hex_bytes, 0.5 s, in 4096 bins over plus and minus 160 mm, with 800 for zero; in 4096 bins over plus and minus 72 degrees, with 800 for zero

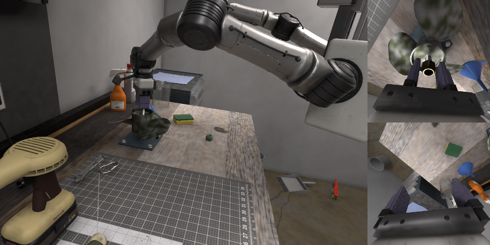R 156 58 1157, 0 100 0, -72 0 -69, 94. L -135 278 822, 0 100 0, -43 0 90, 36. Camera 438, 4 38 92, 100 -9 0

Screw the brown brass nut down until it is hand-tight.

7FF8018008008008000008028028007FF7F81949D9
